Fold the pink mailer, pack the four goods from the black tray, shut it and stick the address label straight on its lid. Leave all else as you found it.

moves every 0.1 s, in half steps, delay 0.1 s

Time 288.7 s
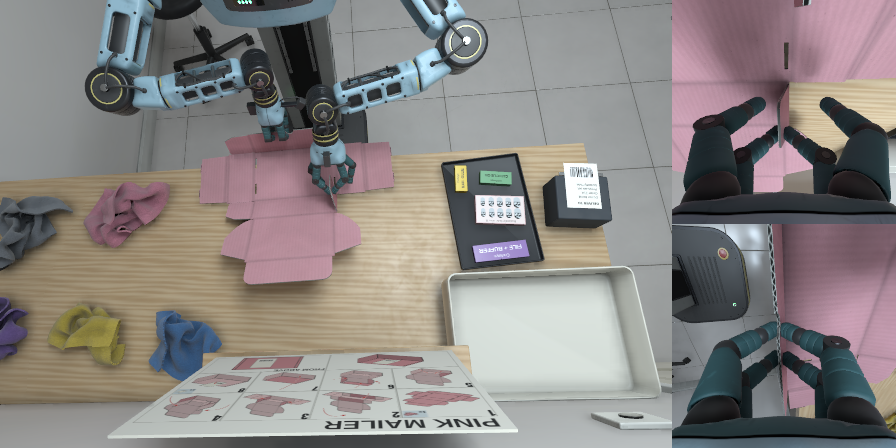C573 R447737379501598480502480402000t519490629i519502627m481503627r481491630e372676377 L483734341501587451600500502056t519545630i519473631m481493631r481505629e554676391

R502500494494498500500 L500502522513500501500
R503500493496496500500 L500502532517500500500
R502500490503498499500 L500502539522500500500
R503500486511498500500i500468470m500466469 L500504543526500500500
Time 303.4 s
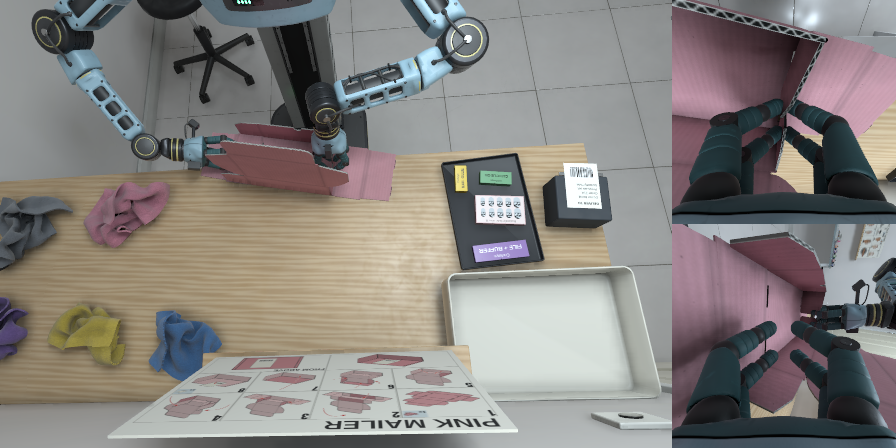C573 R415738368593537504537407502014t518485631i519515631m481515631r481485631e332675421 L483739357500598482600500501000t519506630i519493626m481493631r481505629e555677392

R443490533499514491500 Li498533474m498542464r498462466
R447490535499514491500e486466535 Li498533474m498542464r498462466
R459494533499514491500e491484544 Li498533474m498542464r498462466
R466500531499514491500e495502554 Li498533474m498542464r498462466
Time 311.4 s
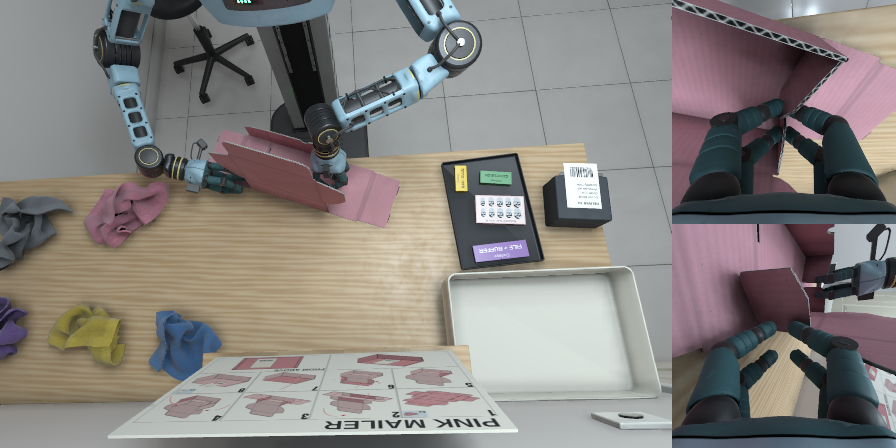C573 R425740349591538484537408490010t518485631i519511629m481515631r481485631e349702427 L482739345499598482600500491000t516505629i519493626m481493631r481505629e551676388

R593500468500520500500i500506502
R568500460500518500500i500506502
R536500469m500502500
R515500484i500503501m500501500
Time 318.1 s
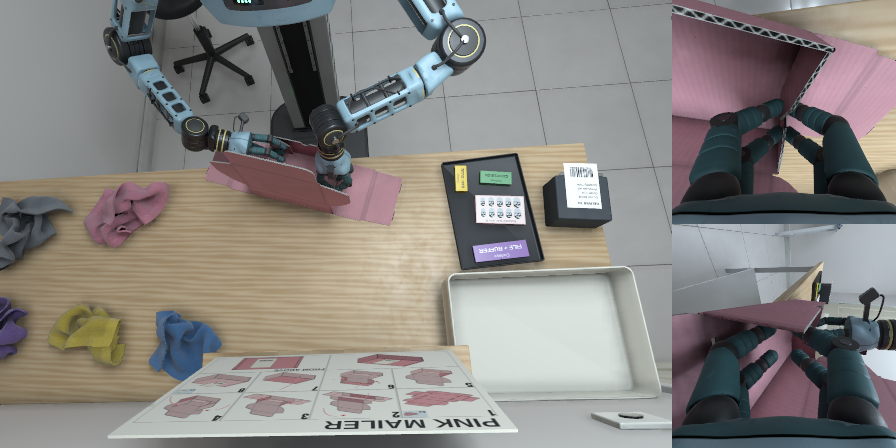C573 R447740367592537487537407495013t518485631i519514631m481515632r481485631e352705434 L485739344499598482600500492000t517505629i519493626m481493631r481505629e553675389

R426498518500512500500
R397498521500518500500i500502500
R384498516500520500500
R393500481500516500500
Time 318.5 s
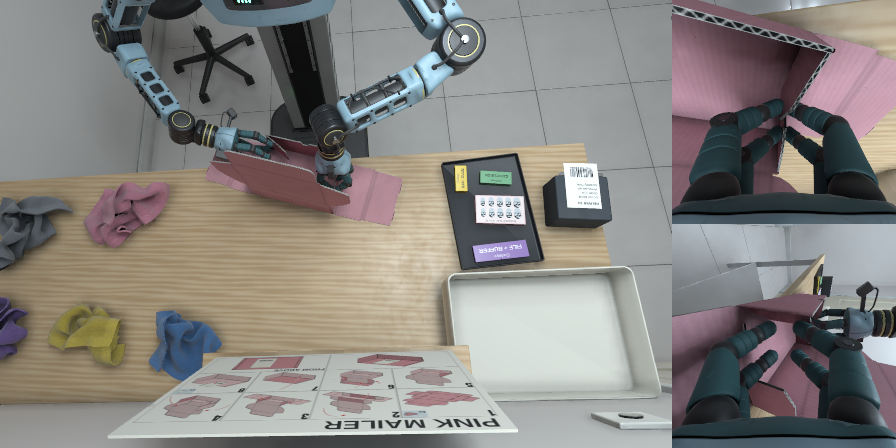C573 R435740369591538481537407492016t518485631i519517631m481515632r481485631e347701440 L485739344499598482600500492000t517505629i519493626m481493631r481505629e553676389

R416500440500512500500i500499500
R459500410i500498500
R502500404503504499500
R554500425502506501500
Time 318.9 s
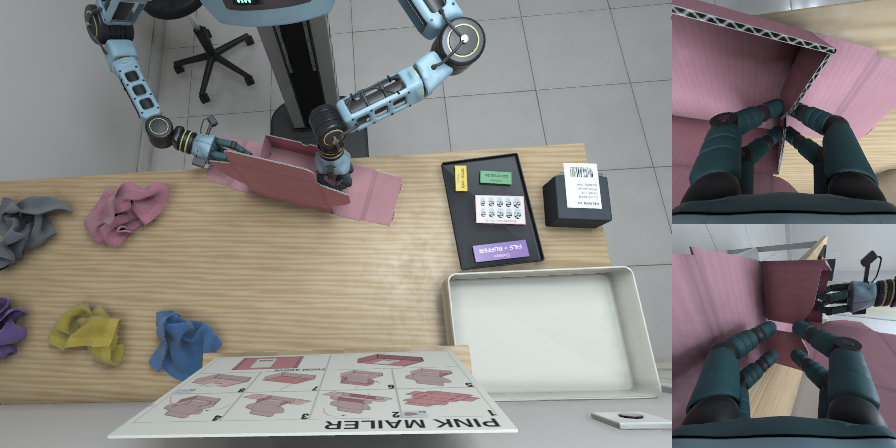C573 R423740359590537475536407489015t518485631i519516631m481515632r481485631e345699439 L485739344499598482600500492000t517505629i519493626m481493631r481505629e553676389

R590500448502512501500e535532445
R603500458501520503500
R596500459500524500500m500501500
R570498461500520500500
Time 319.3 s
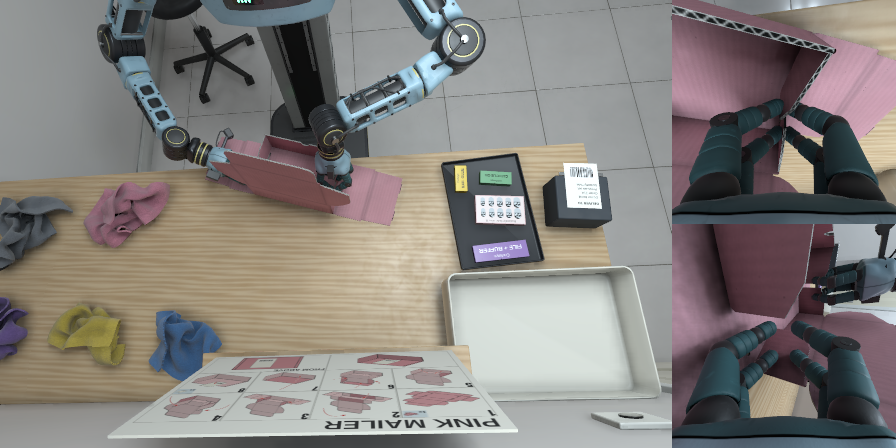C573 R437740350587538469535407485014t518485631i519515631m481514631r481485631e351704431 L485739344499598482600500492000t517505629i519493626m481493631r481505629e553675389

R540498471
R508498486
R478498500499500502500m500502500
R443498514497492501500
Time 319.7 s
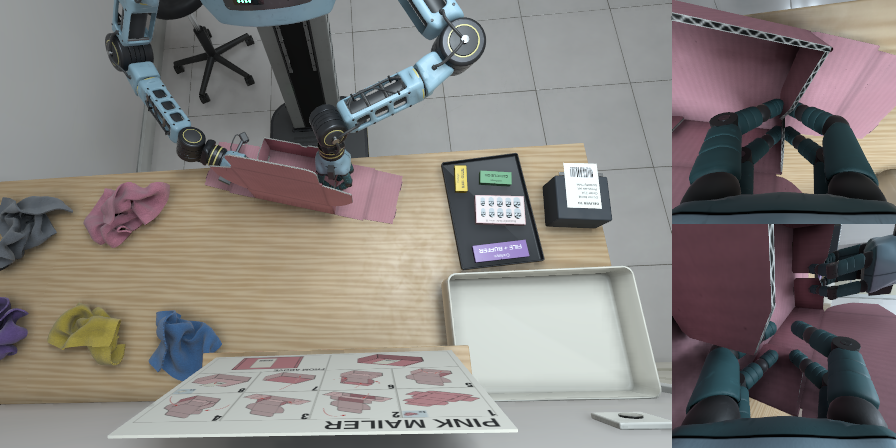C573 R441740347586538464534407484014t518485631i519515631m481514631r481485631e353706429 L485739344499598482600500492000t517505629i519493626m481493631r481505629e553675389

R410496526497488501500m500502500
R386496538498484499500
R375492549498486499500
R379488565496494494500
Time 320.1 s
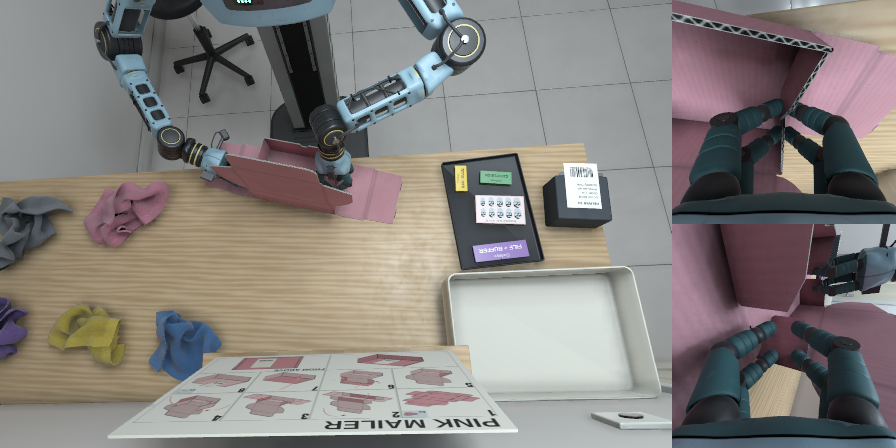C573 R427739351587538469535407487014t518485631i519515631m481516631r481485631e348702434 L485739344499598482600500492000t517505629i519493626m481493631r481505629e553675389

R389484583496506490500m500499500
R407484603493518484500
R424488618491526484500
R453498632491530484500
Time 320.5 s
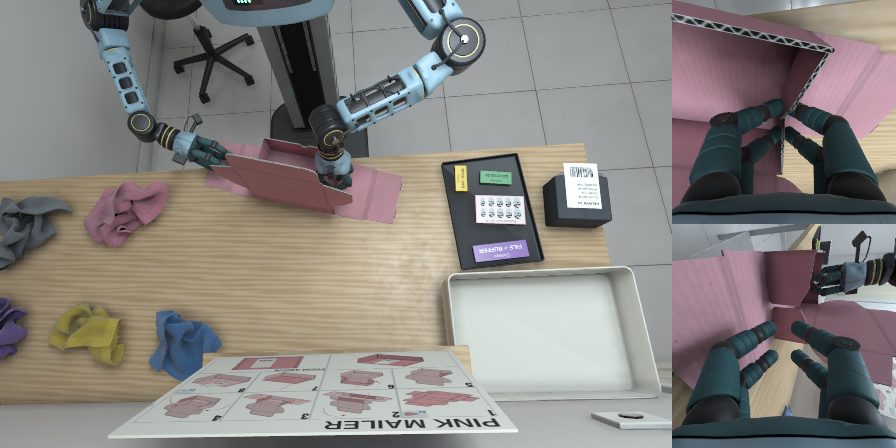C573 R408737367588530463528405488014t518485631i519515631m481515631r481485631e342692456 L485739344499598482600500492000t517505629i519493626m481493631r481505629e553676389

R481508639493530486500e574462670
R504516640493530486500e592460656
R517520634492528488500
R519518618494524489500e616468614
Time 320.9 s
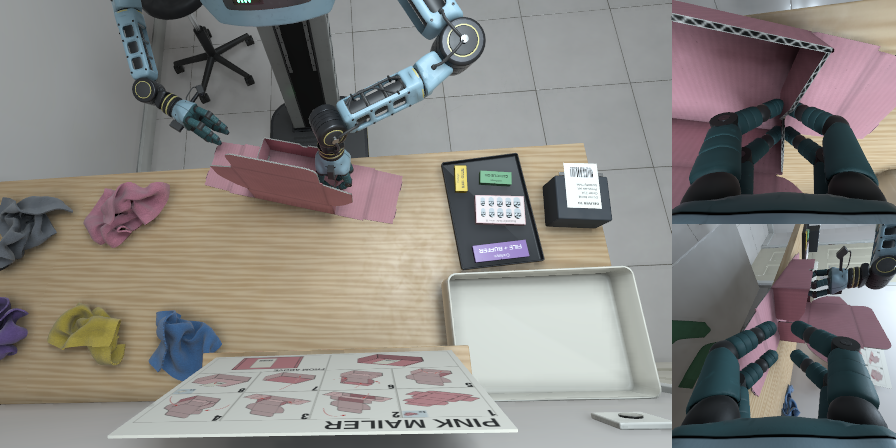C573 R406738389582522447519402488014t518485631i519515631m481515631r481485631e356686482 L485739344499598482600500492000t517505629i519493626m481493631r481505629e553675389

R518514595495518491500e638488592
R512508561e612500558
R509506532
hold
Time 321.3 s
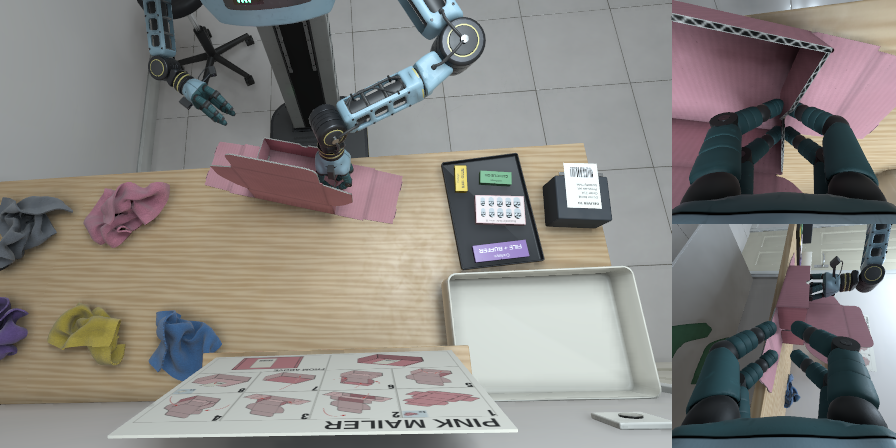C573 R408740401578518440514402489014t518485631i519515631m481515631r481485631e374684494 L485739344499598482600500492000t517505629i519493626m481493631r481505629e553676389

R504502501500500500500
hold
hold
hold
R501518496t500488500i500513500m500513500r500487500 L506516502503502499500
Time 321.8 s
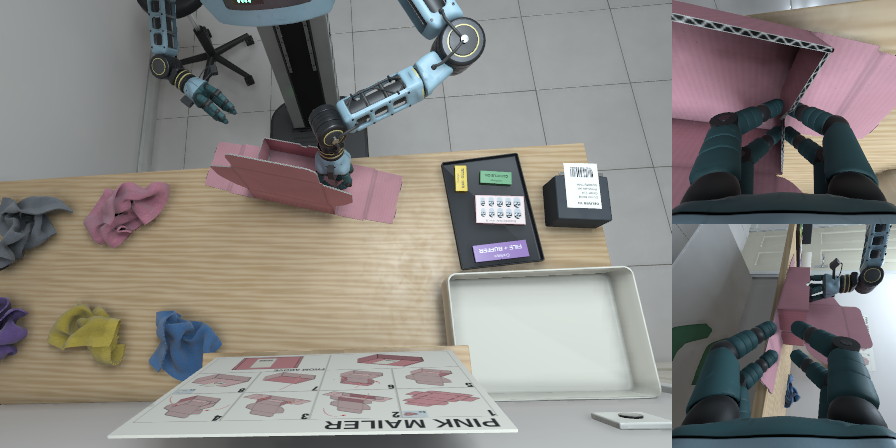C573 R408740401578518440514402489014t518485631i519515631m481515631r481485631e375684494 L485739344499598482600500492000t517505629i519493626m481493631r481505629e553676389

R500540494500498500500t500484500i500516500m500516500r500484500 L508516501500506500500
R499566491 L510514502500510500500
R498580488500496500500 L511514500500512500500
R499588487 L511512500500512500500
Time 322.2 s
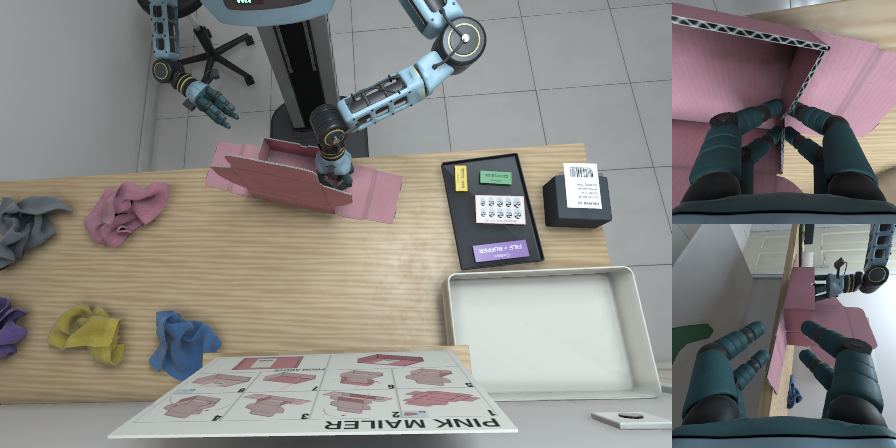C573 R408747400578517440513401490043t518470631i519529631m481529631r481471631e376691490 L485739344498598481599500489000t517505629i519493626m481493631r481505629e554675390

R499586487 L511512500498512499500
R499576487e499544459 L510512502498512499500
R500562489 L508512501498510499500
R500540494
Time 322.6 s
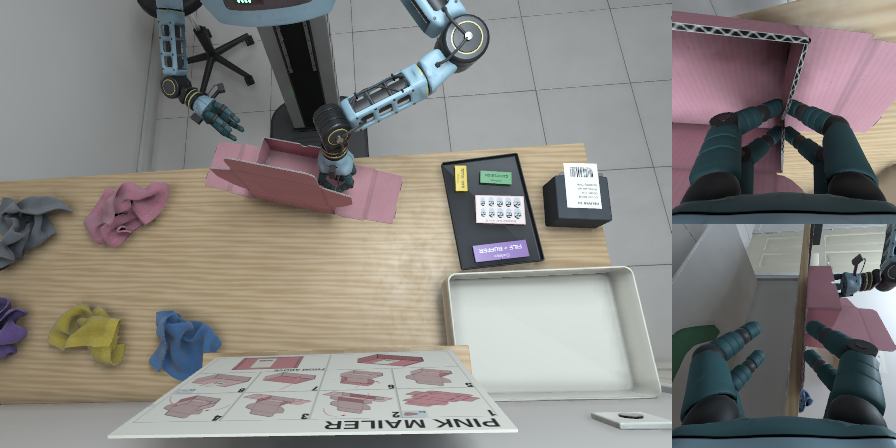C573 R407759398579516441513401490046t518469631i519531631m481531631r481469631e376698485 L486739344497598480599499483000t518505629i519493626m481493631r481505629e555675390

hold
hold
hold
hold
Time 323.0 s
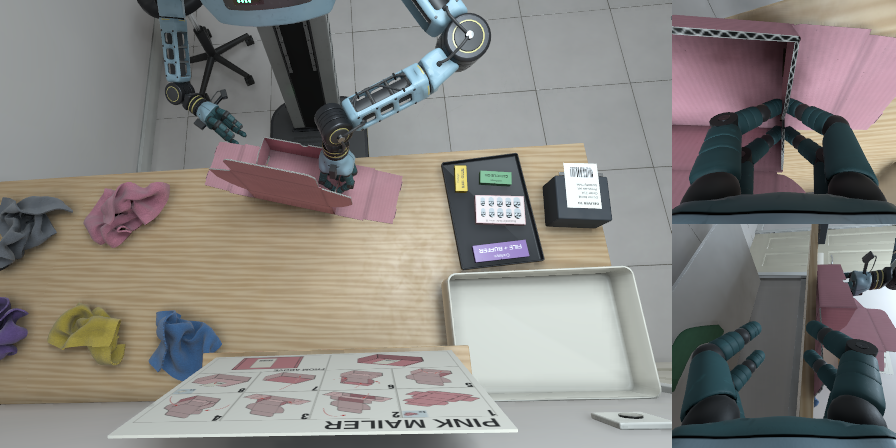C573 R407764398579517441514401490046t518469631i519531631m481531631r481469631e376700482 L487739344497598479598499480000t518505629i519493626m481493631r481505629e555674391

hold
hold
R498500499
hold
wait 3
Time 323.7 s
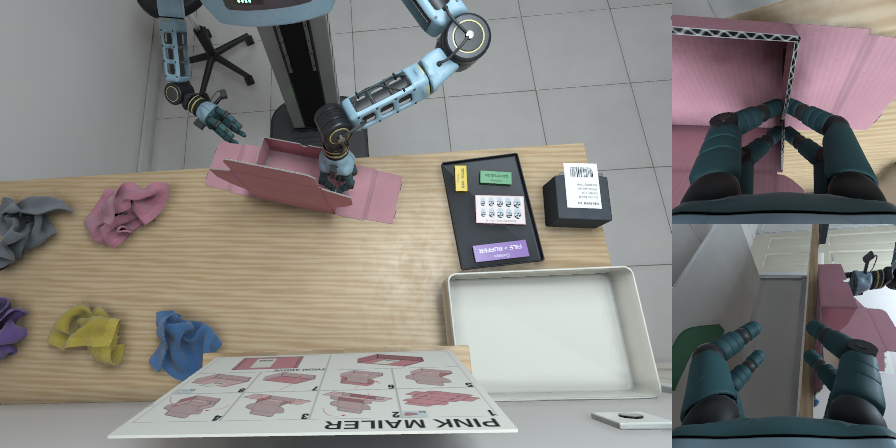C573 R407764398579517441514402490046t518469631i519531631m481531631r481469631e376700482 L487739344497598479598499480000t518505629i519493626m481493631r481505629e555674391

R496500479
R489500457
R486500438
R485498436
R490496451
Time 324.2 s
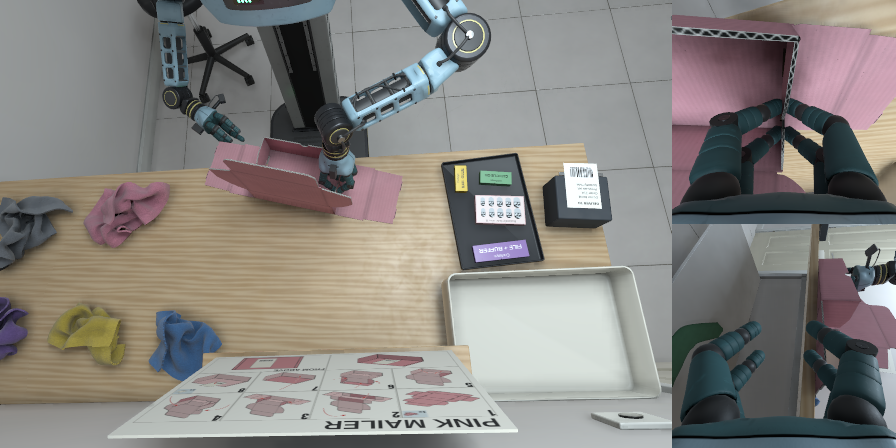C573 R405764391579517441514401490046t518469631i519531631m481531631r481469631e374703477 L487739344497598479598499480000t518505629i519493626m481493631r481505629e555674391

R493490469
R497470486
R500444494e482476523
R505420498500498500500
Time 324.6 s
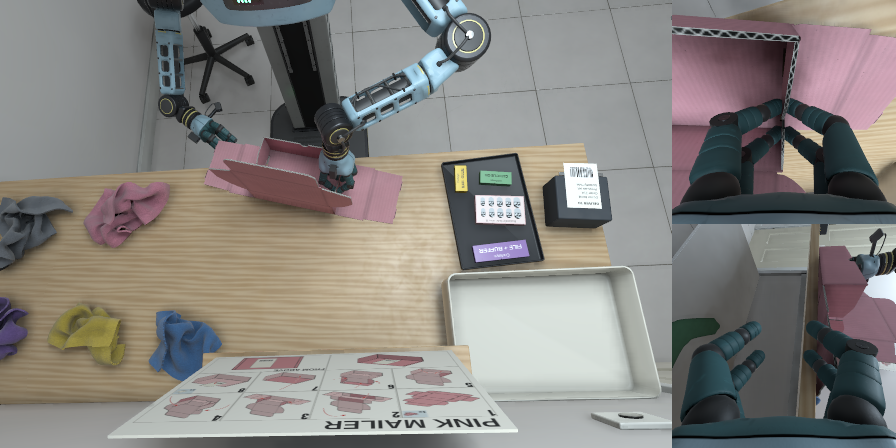C573 R404761386579517441514402490046t518469631i519531631m481531631r481469631e372703477 L487739344497598479598499480000t518505629i519493626m481493631r481505629e555674391

R512408498500492500500
R515410495500476500500 Lt500473481i501532476
R516418491500460500500
R520426487499446497500m500501501 L503514503502500501500
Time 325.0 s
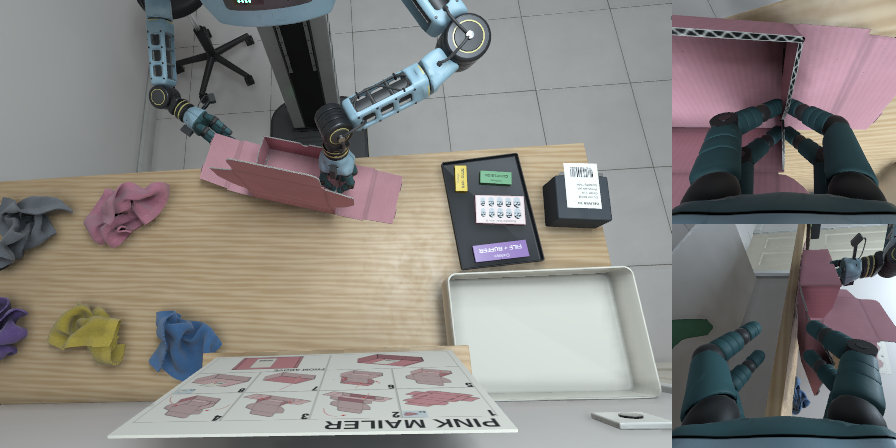C573 R405749386581518445515402490046t518469631i519531631m481530631r481469631e368698480 L487739344497598479598499480000t518505629i519493626m481493631r481505629e555675391

R525432482499440497500e416500419
R532436480499440497500
R538440476500444500500
R541446458500462500500m500503500
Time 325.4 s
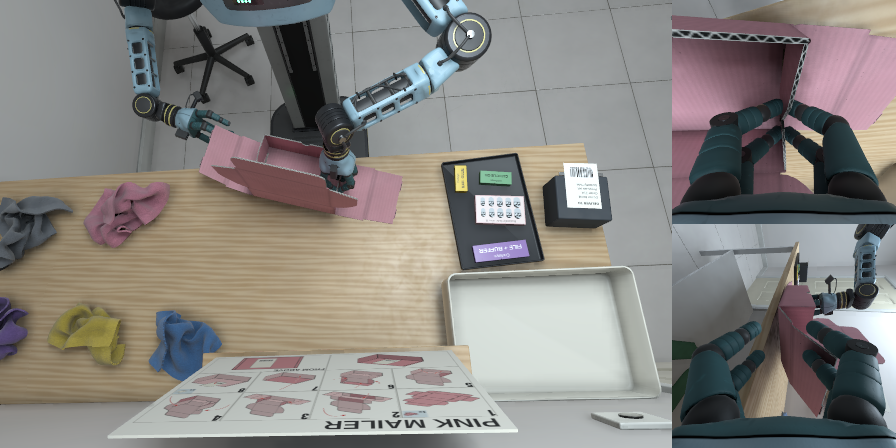C573 R410736383596517476517401496046t518469631i519531631m481530631r481469631e353698465 L487739344496598480598500481000t518505629i519493626m481493631r481505629e556674391

R539452436
R539460419500500500500
R538468412500514500500
R535474417500522500500
